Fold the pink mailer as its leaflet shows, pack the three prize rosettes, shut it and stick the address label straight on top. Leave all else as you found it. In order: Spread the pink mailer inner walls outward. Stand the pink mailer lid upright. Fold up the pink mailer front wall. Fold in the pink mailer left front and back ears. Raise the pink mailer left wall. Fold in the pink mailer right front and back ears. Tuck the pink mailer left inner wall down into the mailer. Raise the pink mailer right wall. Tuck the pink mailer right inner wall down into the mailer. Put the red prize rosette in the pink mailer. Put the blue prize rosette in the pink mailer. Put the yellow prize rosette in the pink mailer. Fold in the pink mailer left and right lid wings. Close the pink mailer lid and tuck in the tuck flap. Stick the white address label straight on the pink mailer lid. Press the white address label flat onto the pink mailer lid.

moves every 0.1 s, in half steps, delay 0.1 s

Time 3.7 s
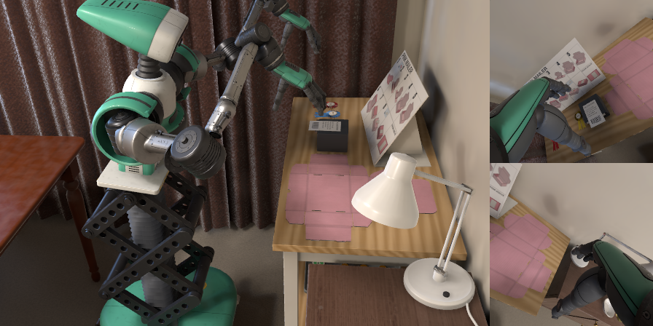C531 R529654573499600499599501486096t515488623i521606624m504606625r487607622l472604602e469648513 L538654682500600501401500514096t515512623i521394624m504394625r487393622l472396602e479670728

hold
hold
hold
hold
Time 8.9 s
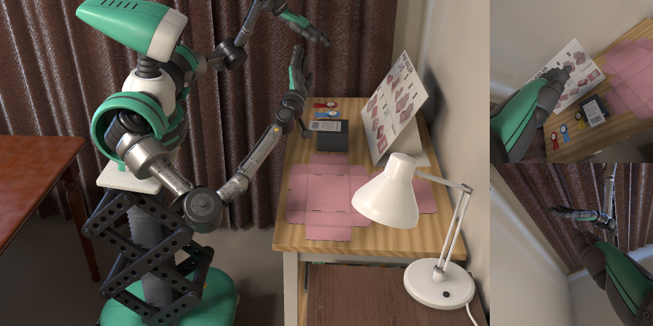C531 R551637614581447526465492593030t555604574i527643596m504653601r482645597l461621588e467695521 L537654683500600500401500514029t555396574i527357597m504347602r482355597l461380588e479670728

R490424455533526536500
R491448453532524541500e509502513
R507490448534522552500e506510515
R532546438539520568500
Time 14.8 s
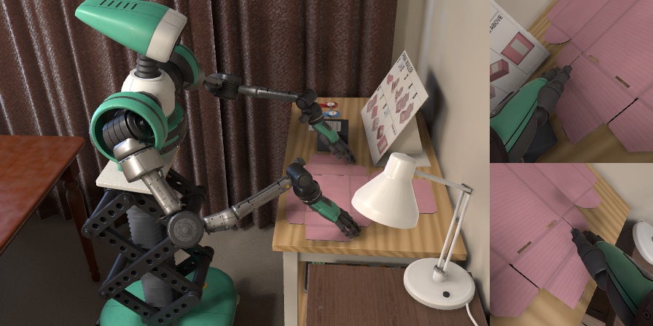C531 R544748565480598505598519506030t555604574i527643596m504655599r482645597l461620589e453715530 L557748663481598500407482532030t555396574i527357597m504345600r482355597l461380588e474699719

Rm500498502
Rm500497504 L499504498501500504500m500502503
Rm500496505 Lm500503504
hold
R499504498m500496505 Lm500504505
R488504497500500503500m500496505 L489502495500500503500
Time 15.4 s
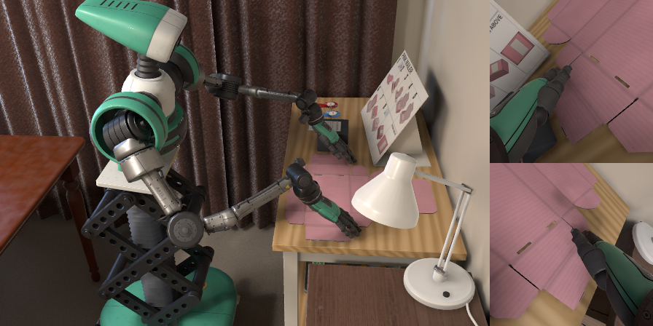C531 R544748565481598505598519506031t555604574i527643596m504655600r482645597l460620588e453715530 L557748662481598500407482531030t555396574i527357597m504344599r482355597l461379588e474699720

R471502494501500502500 L473502490
R452502488m500494506 L454502484m501504505
R440502484m499494507 L440504479
R434504483 L434504476
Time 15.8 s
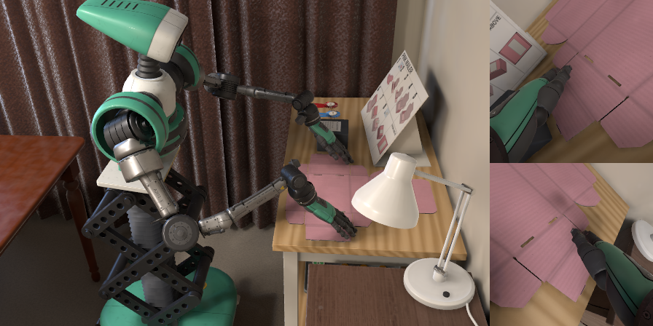C531 R540748563482598506598518506030t555604574i527643596m505655600r482645597l460621588e448717527 L552748661481598499407482531030t555396574i527357597m504344599r482355597l461379588e472699722

R432504484 L432504477m501504505
R432504484 L432504477m501505505
R431504483499500506500m499494506 L434504476
R431504483 L433504474502500506500m502505506
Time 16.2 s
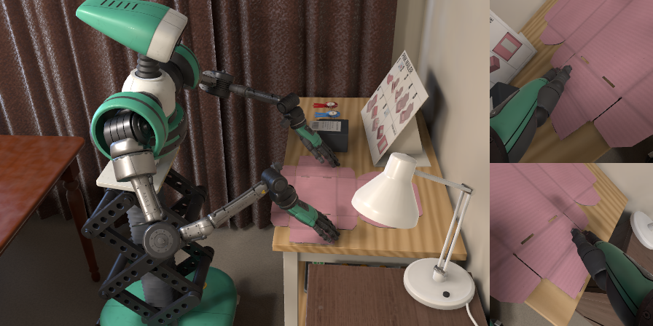C531 R527748560482598506598517506030t555604574i527643596m505655601r482645597l460621588e437717521 L540748656481598499407483531030t555396574i527357597m504345600r482354597l461379588e466699726

R432506484m499495505 L432504477m502507507
R441504486m499495506 L439506480m502507508
R450504489 L450506482m502508508
R468504493m499494506 L467506489
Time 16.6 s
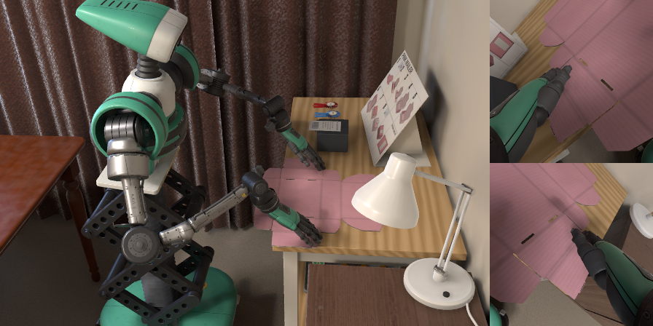C531 R514748557482598505598517506030t555604574i527643596m504654601r482645597l460621588e425716515 L527747652481598499406482530030t555396574i527357597m504346600r482354597l461379588e462698729

R485504496
L494506499
Rm500494507 Lm501508508
Rm500493507
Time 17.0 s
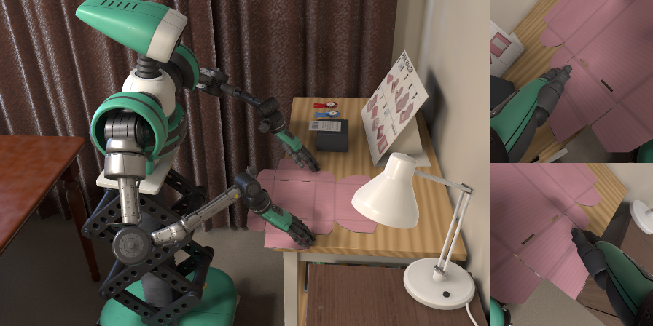C531 R510748557482598506598518506030t555604574i527643596m504654601r482645597l460621588e422715514 L524747650481598499406482531029t555396574i527357597m504346601r482355597l461379588e461698729

R499498498 L496500501m501508509
R502486499m500493507 L500486500501502504500
R504472499500500503500m500493508 L503472500501500502500m502508509
R507464500m500494506 L507466500500500500500m501505505
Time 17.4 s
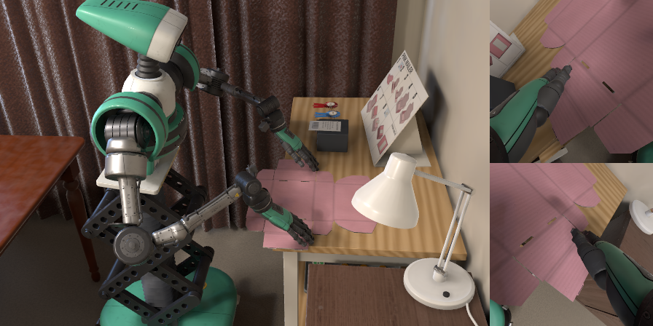C531 R510746556481598505598519506028t555604574i527643596m504649606r482645597l460621588e422715513 L524746650481598499407482531027t555396574i527357597m505351607r482355597l461379588e461698729

R512470496502496499500m500503497 L504470502499502498500m500498497
R519486489501490494500m500506494 L495484506499510496500m499494493
R528504480503482490500m500506494 L481500511497520492500m499494493
R536514474504476485500m500503497 L473508517496528488500m499496496
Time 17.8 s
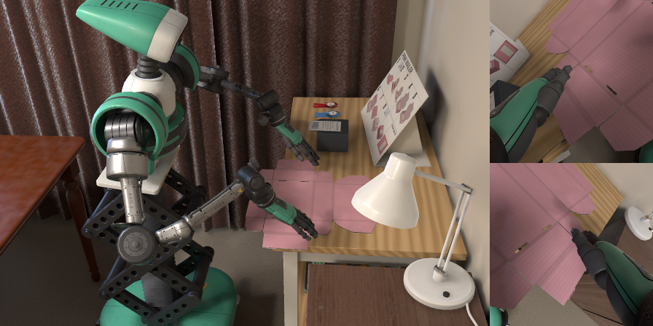C531 R514742555483598505598516510029t555604574i527643596m504651604r482645597l460621588e425714513 L524741651483599500408484535028t555396574i527357597m505350604r482355597l461379588e462696730

R541518468506472481500 L466512522496532483500
R544518466506470481500 L465512523496532483500
R544518466506468481500 L464512521496532483500
R546518465505468479500 L464512518494534485500
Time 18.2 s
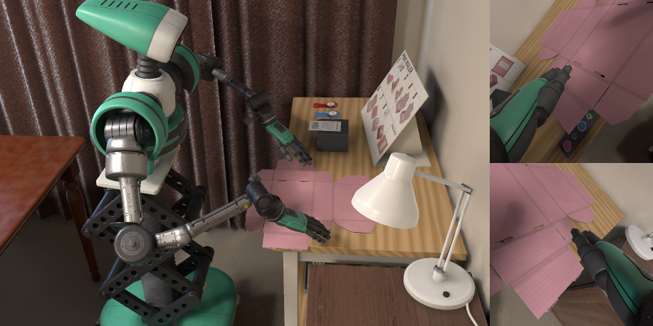C531 R522745549493600506595505530030t555604574i527643596m504653602r482645597l460621588e424712511 L517743655494600499416495554029t555396574i527357597m504347602r482355597l461379588e454685739

R546518465506470478500 L462514512493534483500
R546518465506470478500 L461516504493532483500
R546518465506470481500l501500500 L457518491493532483500
R546518465505470479500l501500500 L453522475491532484500
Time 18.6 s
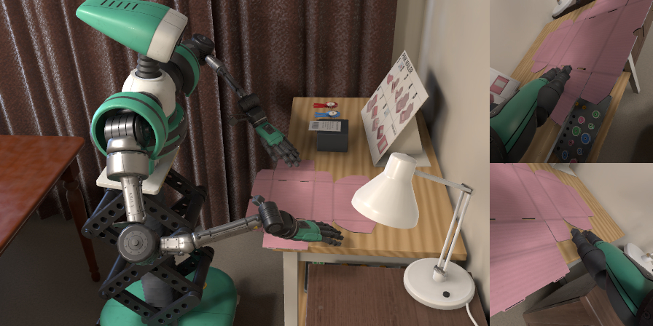C531 R532749542506599511586490550030t555604574i527643596m504653602r482645597l460621587e427711511 L510746657505600494431508572029t555396574i527357597m504347602r482355597l461379588e449670744

R546520467505470479500 L448526461491532484500
R546520467505470479500l499500500 L446528452490532483500
R547520466506468481500 L444528446488532484500
R546518465505468479500 L444530446488532484500
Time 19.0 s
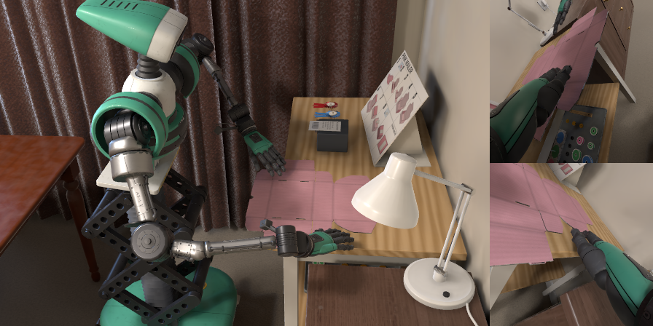C531 R542753535516597517571477567030t555604574i527643596m504653602r482645597l461620589e435712514 L500751649516598485451520585029t555396574i527357597m504347602r482355597l461379588e447670744

R544518469503470480500l500500499 L448528448488530484500
R536516474503476483500 L455524458491524487500
R526510481502482489500 L468516469493518490500
R512506489501492494500l500503496 L484508484
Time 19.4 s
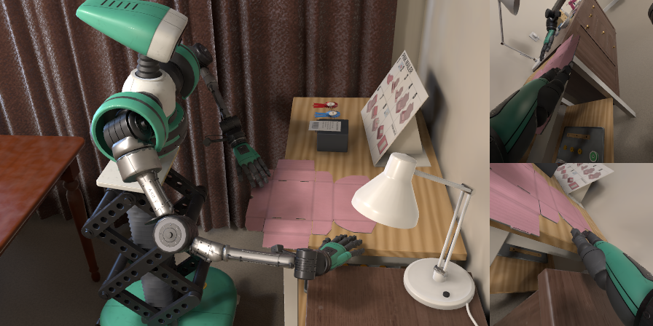C531 R550756530523594524553467578030t555604574i527643596m504653602r482645597l461618591e448710519 L491756639522594475470531590029t555396574i527357597m504347602r482355597l461379588e445679743

L494502495
R500500500 L497500500500500500500
hold
hold
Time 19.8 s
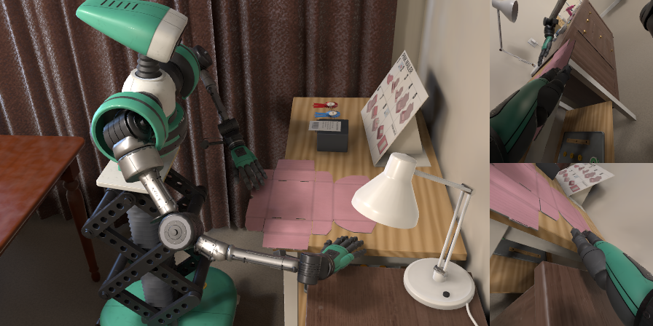C531 R551757529524594524551466579030t555604574i527643596m504653602r482645597l461619590e452709520 L489757637523594473473532591029t555396574i527357597m504347602r482355597l461379588e445681742

L503508508
L504516512
L505524511500502500500
L505526507
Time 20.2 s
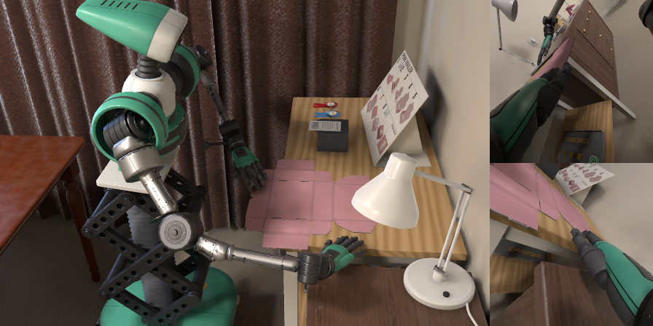C531 R551757529524594524551466579030t555604574i527643596m504653602r482645597l461619590e452709520 L490759639523594473473532591029t555396574i527357597m504347602r482355597l461379588e445681742

L505526504i500501501
L504526502i499500501
L504522499
L504518499m500502502
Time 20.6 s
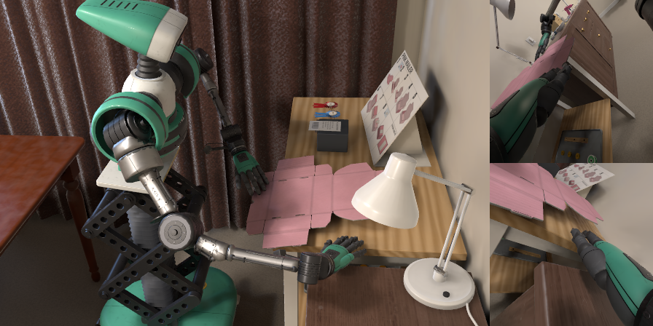C531 R551757529524594524551466579030t555604574i527643596m504653602r482645597l461619590e452709520 L491764639522594473474533591030t555396574i527356597m505346601r482354597l461379588e446683742

Rl499503497
L500504500
Rl500500499 Li500500499
Rl500500499 Lm500501501
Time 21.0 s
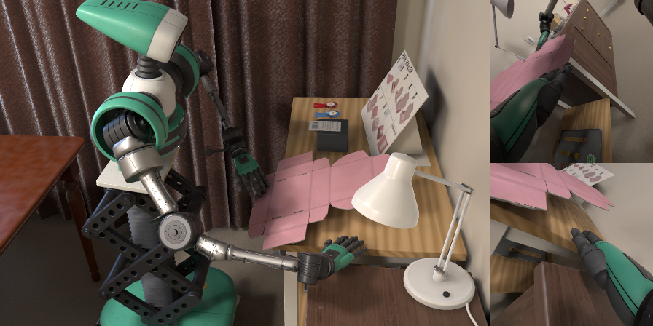C531 R551757529524594524551466579030t555604574i527643596m504653602r482645597l461621588e452709520 L491766639523594473474533591029t555396574i526357597m505347602r482354597l461379588e446685741

hold
R503502505502498499500 Lm499500501
R507504517503496500500l499504495 Lr500501501
R516508533
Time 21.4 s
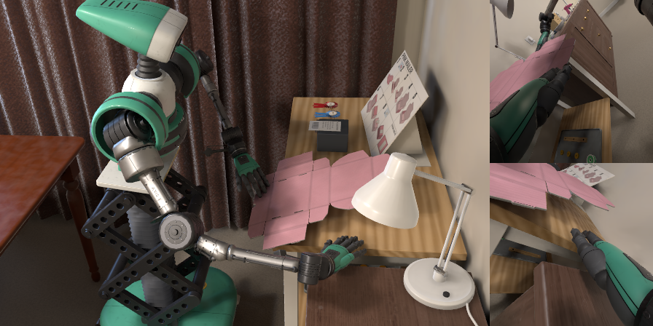C531 R552757529524594525551466579030t555604574i527643596m504653602r482645597l461619590e452709520 L491766639523594473474533591029t555396574i526357596m504347602r482354597l461379588e446685741

R521510546503500500500 Lm500500499r500502501
R524510551 Lm500501500
R527506552 Lm500500499
R530500550 Lm500499500r500500501
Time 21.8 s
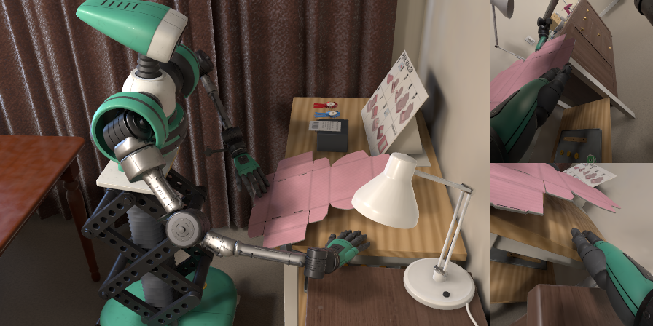C531 R556759538524593527551465579030t555604574i527643596m504653602r482645597l461620588e456710524 L491766639523594473474533591029t555396574i526357596m504347602r482355596l461379587e446685741

R532498548499498498500 Lm500500501r500499500
R530494538493496497500 Lm500501501r500501501l500500499
R528488522485496496500 Lm500499499r500502503
R522484506479494495500 Lm500500499r500502503l500500499
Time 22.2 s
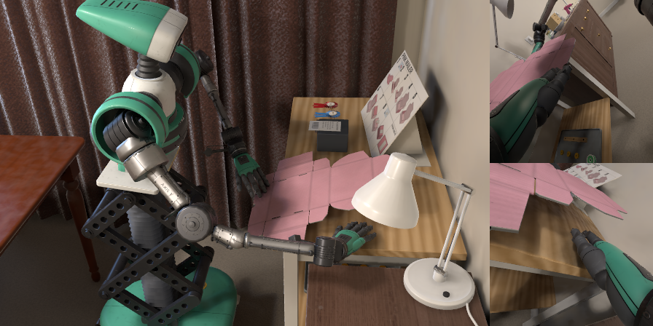C531 R562758547524594524549467581030t555604574i527643596m504653602r482645597l461621588e461709529 L491766639523594473474533591029t555396574i526357596m504346602r482355596l461379588e446685741

R516484498478494494500 Lm500501501r500502503l499497496
R510488497484494494500 Lm500501501r500501501
Ll499496495
R502498499 Ll499497496
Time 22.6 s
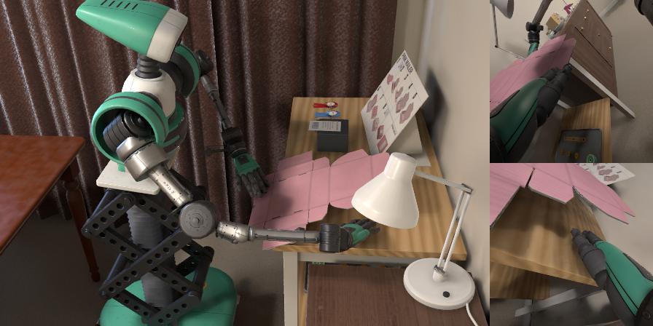C531 R565756546527595513545476586030t555604574i527643596m504653602r482645597l461621588e463707529 L491766639523594473474533591029t555396574i526357596m504346602r483355598l461379588e446685741

Ll499498497
Ll500501500
L500498500
L498490501l500498497
L497478500l499496495
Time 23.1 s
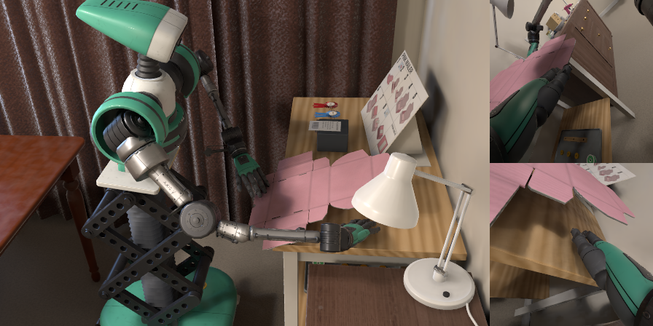C531 R566756546527595513544476586030t555604574i527643596m504653602r482645597l461621588e463707529 L491765639523594473474533591029t555396574i526357596m504346602r483355597l461380589e446685741

L496466501500500503500r499501500
L498458497500498503500l499497496
Ri500499501 L505460489501492504500l500501500
L511468477500484507500r500499499
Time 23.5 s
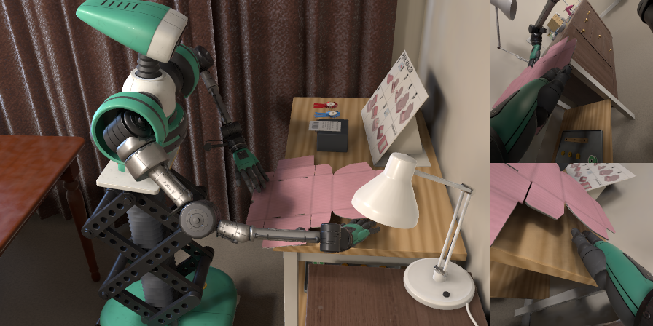C531 R566756546527595513544476586030t555604574i527643596m504653602r482645597l461621588e463707529 L491759639522594473473533591029t555396574i526357596m504346602r482356598l460379587e446681742

Ri500499502 L523476467500474510500l500498497
L533482460499466513500
Ri500501500 L537486456499462513500
Ri500501499 L537486456499462513500
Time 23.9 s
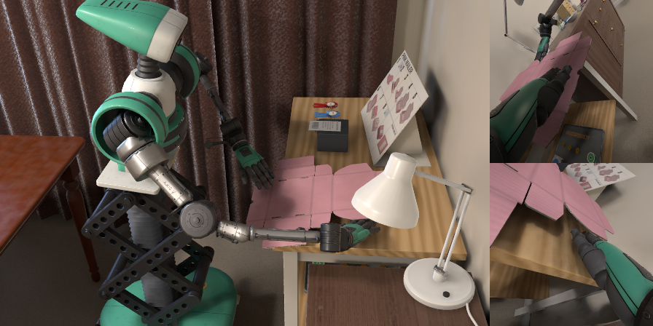C531 R566756546527595513544476586029t555604574i527642598m504653602r482645597l461621588e463707529 L494754633519595476457530585029t555396574i526356596m504346602r482355597l461380589e444689740

L537486456499462513500
L536488457499464513500
Ri500499500 L529494462500470510500
L524502468500476507500
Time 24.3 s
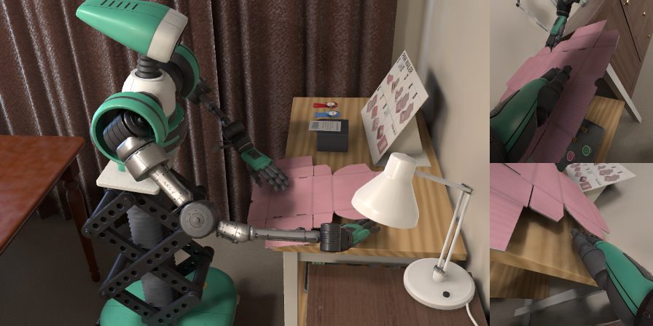C531 R566756546527595513544476586029t555604574i527642599m504653602r482645597l461621588e463707529 L502752625515597481433524570029t555396574i526356596m504346602r482355597l461380589e443707729

Ri500499500 L516514478501482504500
Ri500504495 L511524487500490503500
L504530495500496500500
Rl500499500 L502534499
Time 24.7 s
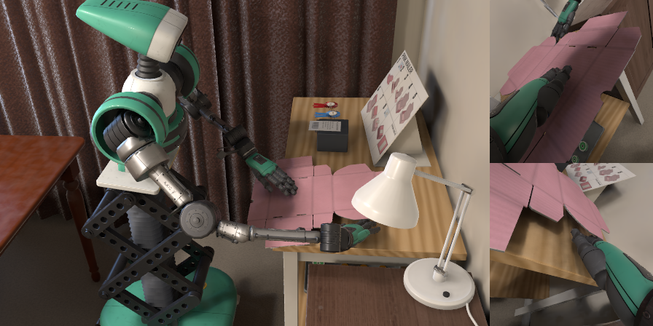C531 R566756546527595513544476586027t555604574i526638603m504653602r482645597l461621588e463707529 L506754620513598482424521561029t555396574i526356596m504346601r482355597l461380589e443717720

Rm500501499 L501534502501500502500r501501501
L500532503i500501501m500503503r501501502
Rl499504495 L500528503i500501502m500504505r500501502l499498497
Rm501502498 Li500501502r500502503l499498497
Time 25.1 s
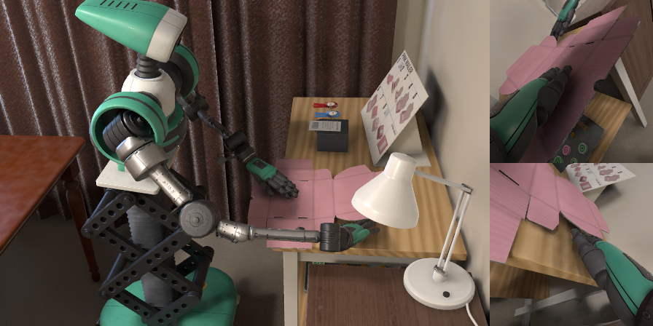C531 R565755546527595513545476586028t555604574i526640601m504653603r482645597l461618591e463707529 L506758620516597481424525560032t555396574i527355595m504343597r482352594l461378587e440717719

Lm500505506r500504505
Li500503504m500506507r501505507
Rm502499500 Lm500507508r501506507l498499497
Rm502498501 L498520501i500504505m500508510r501507508l498499497
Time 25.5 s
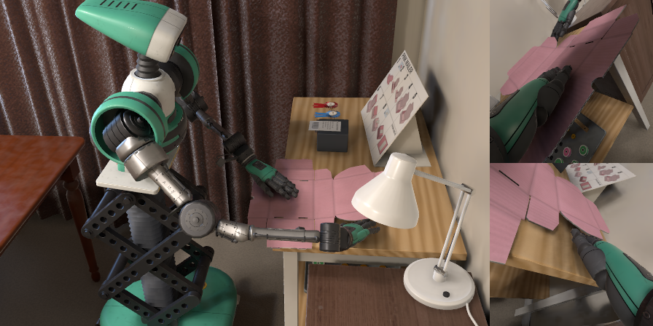C531 R565756546527595513545476586028t555604574i526640601m504654602r482645597l461621588e463707529 L507759620518596480424527560032t555396574i527354594m504343596r482352594l461377586e439718719

Rm502501498 L498524501i501504505m500509510l498499497
Rm501503496 L498528501i501505505m500508509l499499496
Rm501504495 L498528504m501509510
Rm501504495 L498528504m501508509r501507508
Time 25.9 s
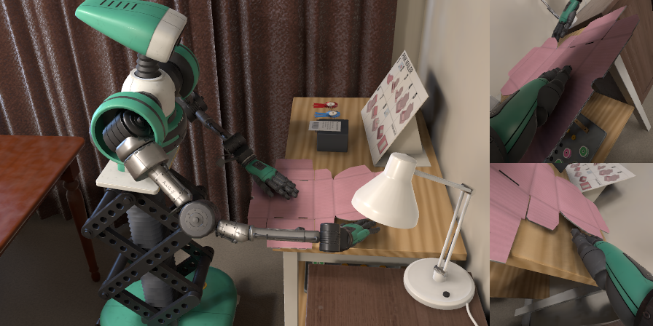C531 R565755546527595513545476586027t555604574i526641601m504652604r482645597l461621588e463707529 L507759619519596479424528559032t555396574i527355595m504343597r482353594l459377585e439718719

Lm500511512r501508509l501501502
Lm500511513
Li500505506m500512513r500509510
Lm500511512r500510510l500500501
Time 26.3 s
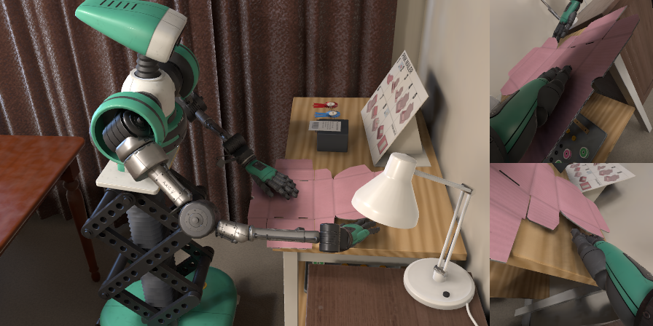C531 R565756546527595513545476586028t555604574i526641601m505653601r482645597l461621588e463707529 L507759619520596479425529559032t555396574i527355595m505343598r482353594l460377585e439718719

R502498503 Li500505506m500513514r500510511
R507492510502496503500i500499500 L495530503i500506507r501510511
R510484517503492508500i501503496m501502498 Lm500513514r501510511
R501472526502490513500 Lm500514515r501511511
